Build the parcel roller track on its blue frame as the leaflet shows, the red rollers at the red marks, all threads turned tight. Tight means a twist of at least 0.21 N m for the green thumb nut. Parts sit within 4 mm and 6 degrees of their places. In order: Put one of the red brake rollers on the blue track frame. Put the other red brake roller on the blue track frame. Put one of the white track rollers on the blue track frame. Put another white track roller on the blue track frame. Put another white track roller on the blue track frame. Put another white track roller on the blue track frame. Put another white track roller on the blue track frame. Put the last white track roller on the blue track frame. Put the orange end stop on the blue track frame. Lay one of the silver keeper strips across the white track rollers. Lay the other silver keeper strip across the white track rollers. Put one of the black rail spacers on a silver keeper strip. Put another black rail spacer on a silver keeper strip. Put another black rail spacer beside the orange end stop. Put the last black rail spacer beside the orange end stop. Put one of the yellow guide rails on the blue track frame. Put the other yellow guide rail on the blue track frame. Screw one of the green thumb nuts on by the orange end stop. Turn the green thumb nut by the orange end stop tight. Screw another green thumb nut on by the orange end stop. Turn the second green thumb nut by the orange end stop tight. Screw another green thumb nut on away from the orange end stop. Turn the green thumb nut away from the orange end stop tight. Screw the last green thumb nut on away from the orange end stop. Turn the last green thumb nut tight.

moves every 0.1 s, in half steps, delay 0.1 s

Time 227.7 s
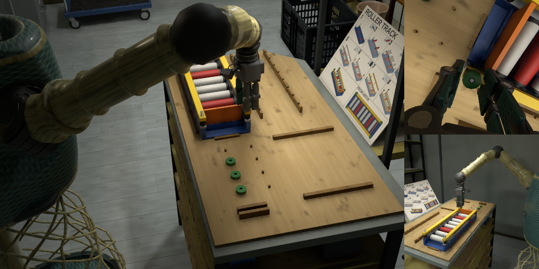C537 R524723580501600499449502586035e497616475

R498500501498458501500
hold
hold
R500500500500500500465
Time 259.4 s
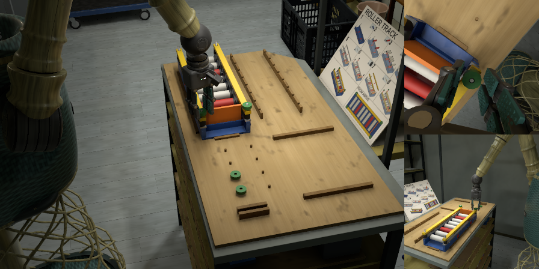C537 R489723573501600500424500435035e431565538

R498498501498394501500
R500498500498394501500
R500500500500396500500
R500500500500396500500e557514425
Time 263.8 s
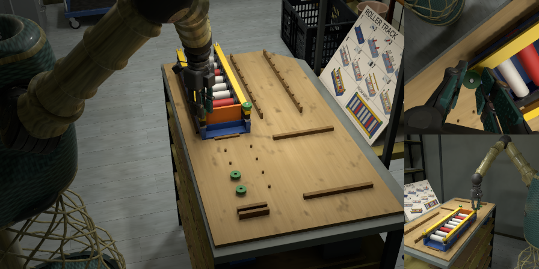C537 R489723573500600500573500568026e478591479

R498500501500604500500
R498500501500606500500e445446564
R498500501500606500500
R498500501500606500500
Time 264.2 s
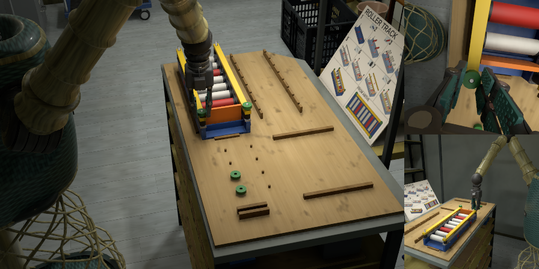C537 R489723573500600500599500486025e464577494

R498500501498606501500e442460576
R498500501498606501500
R498500501500604500500
R498500501500606500500
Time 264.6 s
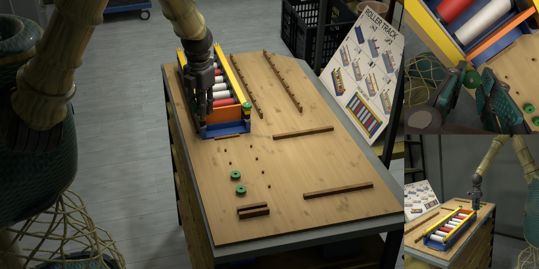C537 R489722573500600500559500419025e451569510

R498502501500606500500e444480577
R498502501500606500500
R498502501500606500500
R498502501500606500500e448492576
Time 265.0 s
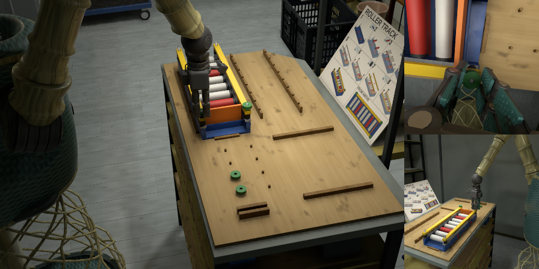C537 R489722573500600500484500401025e439565526

R500502500500606500500
R500502500500602500500
R500502500500590500500e454504565
R500502500499572498510
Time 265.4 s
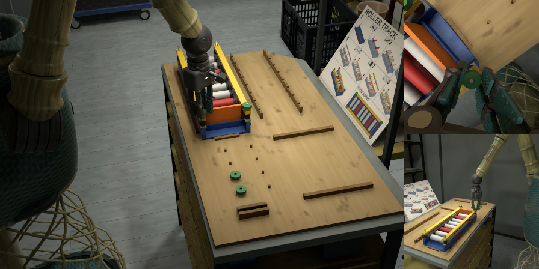C537 R489722573500600500419500441025e429565540

R500502500497542499509
hold
R498500501500500500500
hold
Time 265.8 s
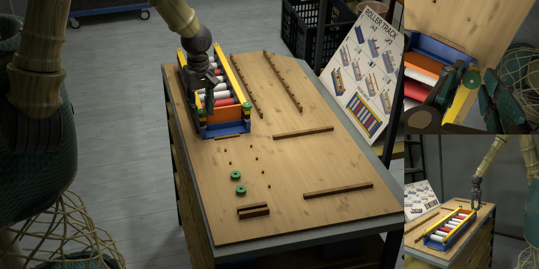C537 R489723573501600499407500464034e426565545

hold
hold
R501500502
hold
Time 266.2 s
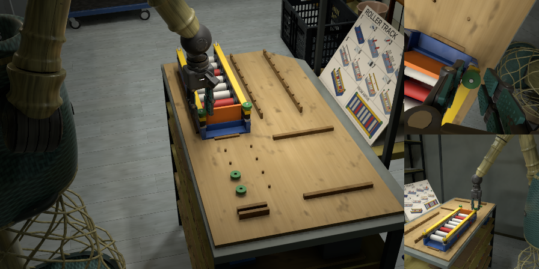C537 R489722573501600500407501463034e426565545

R500500500500494500500
R500500500500468500500e521496472
R500500500500436500500
R499500498500412500500
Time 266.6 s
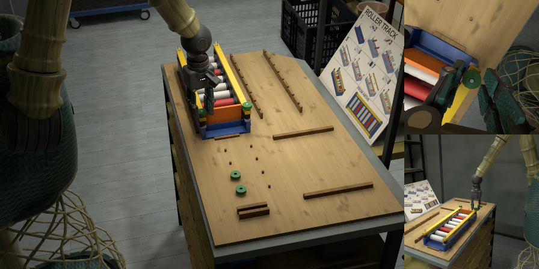C537 R489722573501600500414500448034e430565540

R500500500498400501500
R499498503498394501500e551504427
R499498503500394500500
R501500497500394500500
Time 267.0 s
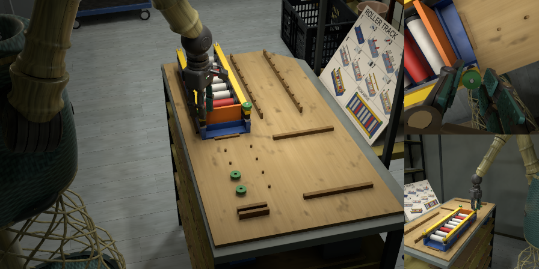C537 R489722573500600499473499404034e440565525

R499500498499396498500e557514426
R499500503499394498500
R501500502498394501500
R499500498498396501500
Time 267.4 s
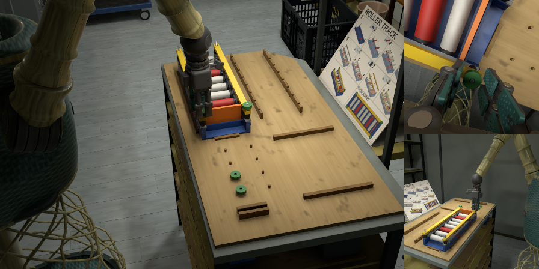C537 R489723573501600500550499414034e453569509

R499500498500396500500
R498498501500394500500e560542423
R498498501498394501500
R500500500500396500500
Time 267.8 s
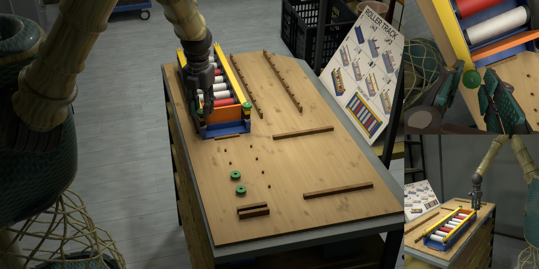C537 R489722573501600500597499475034e465578493

R500500500500396500500e558554433
R500500500499394498500
R500500500499394498500e549558444
R498500501498394501500
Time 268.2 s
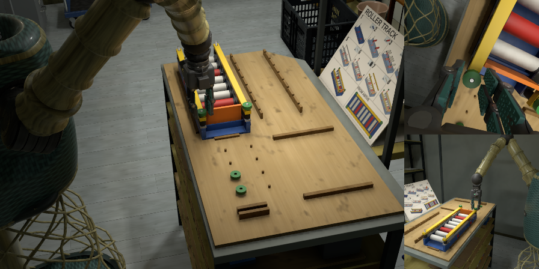C537 R489723573501600500586499551034e477590480

R498500501498394501500
R500500500500394500500
R500500500500394500500e535554463
R500500500500394500500
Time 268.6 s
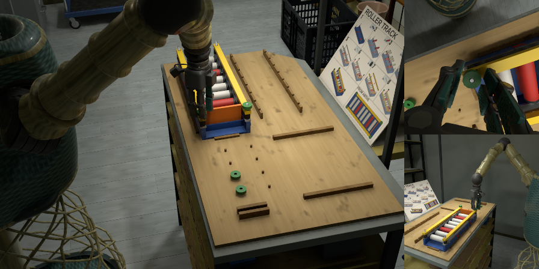C537 R489723573501600499533500594034e483598473

R500500500500394500500e529548474
R499500503497394499500
R499500503499396498500e524544480
R498500501500410500500
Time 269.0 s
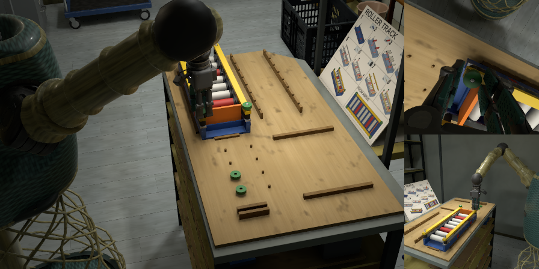C537 R489723573501600499447501585034e490610466

R499500498500428500500
R500500500500458500500
hold
hold
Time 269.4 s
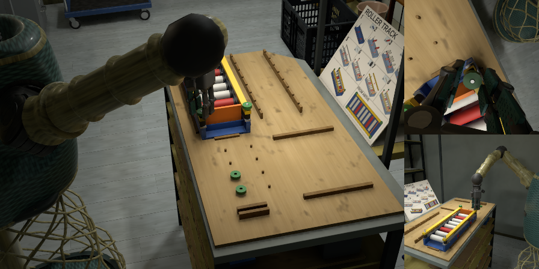C537 R489723573501600500416501555034e492614464

R498500501500502500465
hold
hold
R500498500
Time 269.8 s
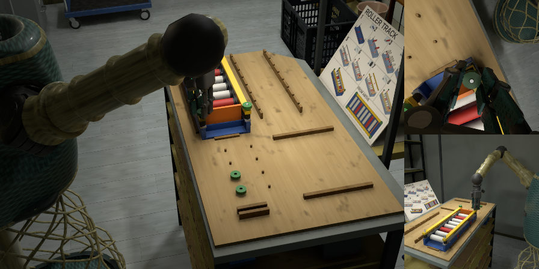C537 R489723573501600500416501554025e492614464

R500498500500504500500
R500498500500532500500e497492503
R500498500500566500500
R500498500500590500500
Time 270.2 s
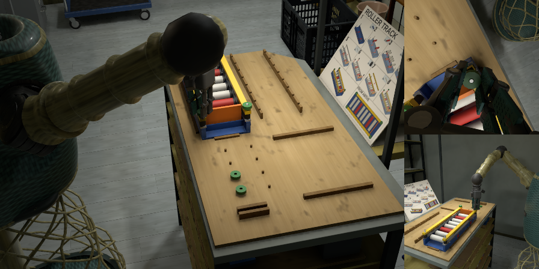C537 R489723573501600500426501567024e491611465

R500498500500602500500e479464519
R500498500501606502500
R500498500503606501500
R500498500502606499500e470452527
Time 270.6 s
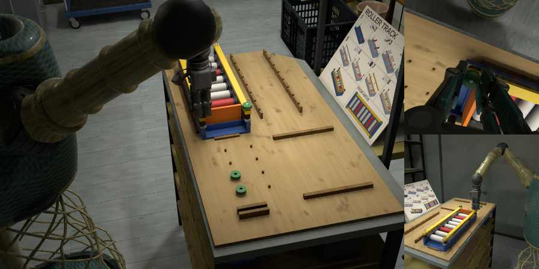C537 R489723573500600499492501600024e486603470

R500498500500606500500
R500498500500606500500e464450535
R500498500502606499500
R500498500502606499500
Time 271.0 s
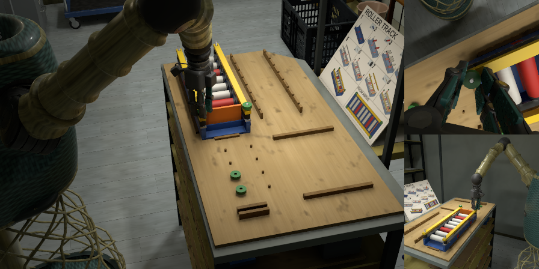C537 R489723573500600500566500576024e479592478

R500500500500606500500e454444552
R498500501499606498500
R498500501500606500500e447446561
R498500501500606500500
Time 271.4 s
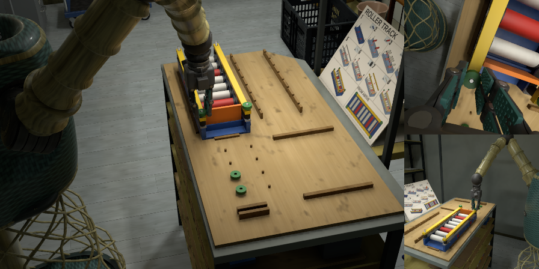C537 R489723573500600500600500506024e468580489

R498500501500606500500e441452570
R498500501500606500500
R498500501500606500500
R498500501500606500500e442468576
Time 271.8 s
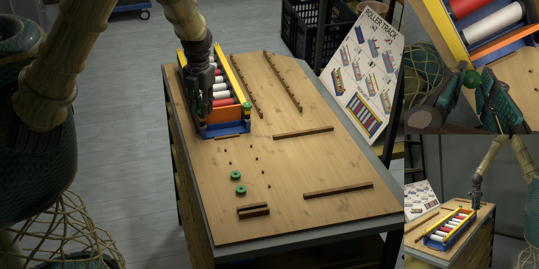C537 R489723573501600500574500433024e455571505

R498500501500606500500
R498500501500604500500
R498500501500606500500
R498500501500606500500
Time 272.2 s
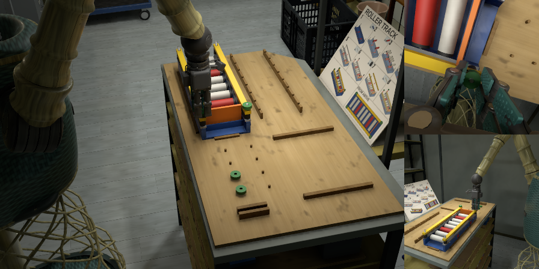C537 R489723573501600500504500400024e443566521

R498500501500606500500e449492569
R498500501500604500500
R498500501502602499500
R498500501502590499500
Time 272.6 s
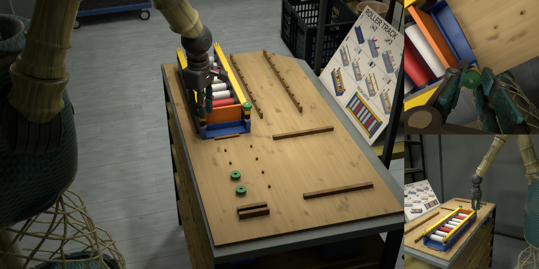C537 R489722573500600500431500428024e432565536

R498500501500572500510
R498500501500542500500
hold
hold
